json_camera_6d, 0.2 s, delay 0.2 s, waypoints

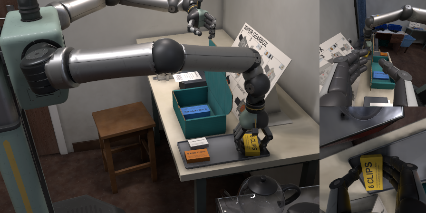R 310 134 1214, 6 86 51, -99 -1 12, 46, tips 0 -33 145, 23 30 146, 0 30 146, -23 30 147. L 178 -293 1413, 18 68 -71, -98 14 -11, 26, tips 0 23 145, 23 -20 147, 0 -20 147, -23 -20 147. Base. Camera 1579, -6 -86 -51
{"right": {"position": [0.310, 0.134, 1.214], "rotation": [-0.110, 0.512, -0.852, -0.992, -0.009, 0.123], "gripper": 0.046, "thumb": [0.000, -0.033, 0.145], "index": [0.023, 0.030, 0.146], "middle": [0.000, 0.030, 0.146], "ring": [-0.023, 0.030, 0.147]}, "left": {"position": [0.178, -0.293, 1.413], "rotation": [-0.025, -0.723, -0.691, -0.983, 0.143, -0.114], "gripper": 0.026, "thumb": [0.000, 0.023, 0.145], "index": [0.023, -0.020, 0.147], "middle": [0.000, -0.020, 0.147], "ring": [-0.023, -0.020, 0.147]}, "base": [0.000, 0.000, 0.000]}

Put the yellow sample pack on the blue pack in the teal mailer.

{"right": {"position": [0.301, 0.080, 1.177], "rotation": [-0.110, 0.513, -0.852, -0.992, -0.009, 0.123], "gripper": 0.027, "thumb": [0.000, -0.010, 0.138], "index": [0.023, 0.018, 0.143], "middle": [0.000, 0.018, 0.143], "ring": [-0.023, 0.018, 0.144]}, "left": {"position": [0.178, -0.293, 1.413], "rotation": [-0.023, -0.721, -0.693, -0.983, 0.143, -0.116], "gripper": 0.026, "thumb": [0.000, 0.023, 0.145], "index": [0.023, -0.021, 0.147], "middle": [0.000, -0.021, 0.147], "ring": [-0.023, -0.021, 0.147]}, "base": [0.000, 0.000, 0.000]}
